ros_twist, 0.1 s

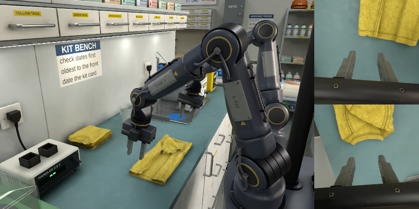R 418 -161 133, 17 0 -99, 98 -2 17, 41. L 474 200 112, 17 1 -99, -98 -8 -17, 38. Base. Camera 58 833 567, 44 -84 -33, -89 -46 1

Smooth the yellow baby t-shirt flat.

right_twist: {linear: {x: 0.027, y: 0.018, z: -0.013}, angular: {x: 0.04, y: 0.01, z: -0.49}}
right_gripper: {position: 0.044}
left_twist: {linear: {x: 0.011, y: -0.025, z: -0.009}, angular: {x: 0.04, y: 0.06, z: 0.39}}
left_gripper: {position: 0.046}
cmd_vel: {linear: {x: 0.000, y: 0.000}, angular: {z: 0.00}}
